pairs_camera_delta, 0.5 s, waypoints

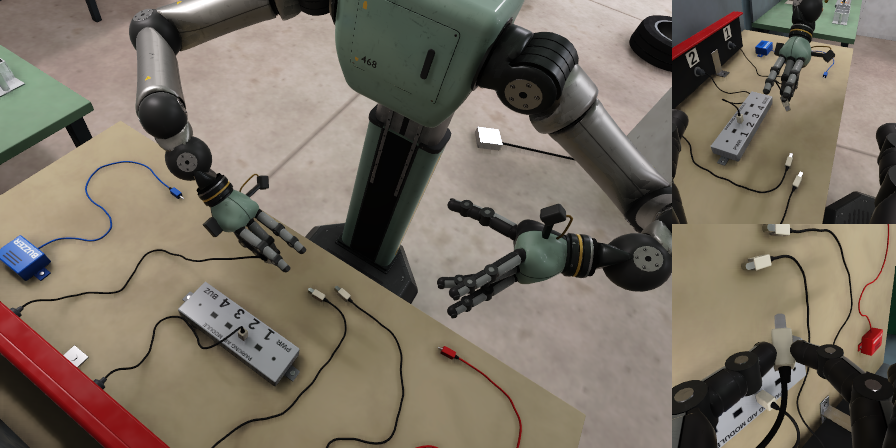R -132 61 812, 52 75 41, 63 -2 -78, 7, tips 0 -14 143, 23 84 143, 0 11 146, -23 82 143. L 175 27 616, -95 -10 28, 26 -74 62, 126, tips 0 76 145, 23 -103 129, 0 -74 147, -23 -103 129. Base. Camera 853, 12 -57 -81

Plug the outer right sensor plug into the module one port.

R: position x=-7 y=+61 z=-53 rotation rx=-24.0 ry=-46.9 rz=-25.8 grip=-7 thumb thumb_x=+0 thumb_y=+37 thumb_z=-26 index index_x=+0 index_y=-4 index_z=+2 middle middle_x=+0 middle_y=-52 middle_z=-50 ring ring_x=+0 ring_y=-5 ring_z=+2 | L: position x=+0 y=+0 z=+0 rotation rx=-0.1 ry=+0.0 rz=+0.0 thumb thumb_x=+0 thumb_y=+0 thumb_z=+0 index index_x=+0 index_y=+0 index_z=+0 ring ring_x=+0 ring_y=+0 ring_z=+0 | base forward=+0 left=+0 turn_left=+0.0
